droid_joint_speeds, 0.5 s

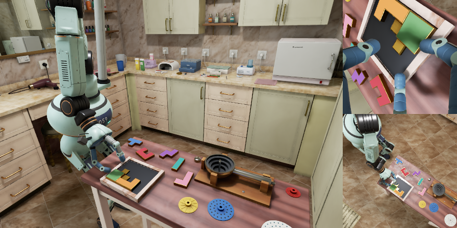R joints 48 36 130 131 44 15, 374 -305 51, 69 -11 -72, -71 12 -69, 60, tips 0 -38 147, 33 19 147, -33 19 147. Torso joints 236. Base. Camera 798 -749 499, -38 82 -42, 91 40 -4

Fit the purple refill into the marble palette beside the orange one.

[0.00, -0.03, 0.00, -0.02, -0.02, 0.03, 0.58, 0.000, 0.000, 0.000, 0.000, 0.000, 0.000, 0.000, 0.000, 0.000, 0.000, 0.000, 0.000, 0.000]
